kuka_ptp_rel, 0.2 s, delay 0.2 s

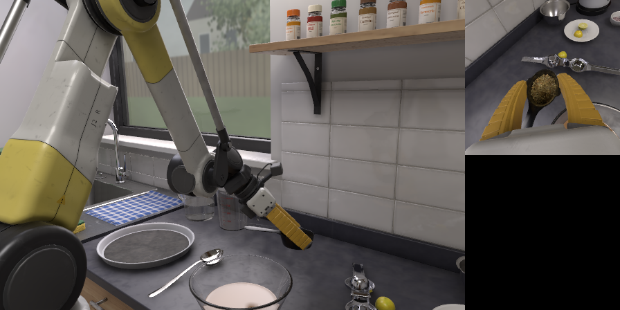R joints 32 31 150 -39 66 -116, 436 -430 141, 4 -70 -71, -100 -5 -1, 65. Torso joints 204. Camera -347 -229 496, 98 -6 -19, -6 -100 -3

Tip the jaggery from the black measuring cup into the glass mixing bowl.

PTP_REL {A1 -2.26, A2 -4.71, A3 -2.04, A4 5.06, A5 4.82, A6 2.33}
GRIP(55.1)
